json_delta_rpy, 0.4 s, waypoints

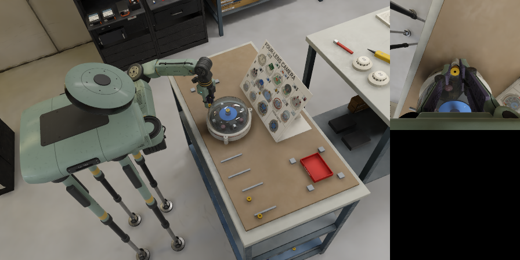R 554 140 92, -2 -1 -100, 86 51 -2, 19. Base. Camera 304 -905 1312, 9 60 -80, 94 -32 -14

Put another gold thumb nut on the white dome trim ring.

{"arm": {"position": {"x": -0.3, "y": -0.1, "z": 0.0}, "grip": 0.28}}
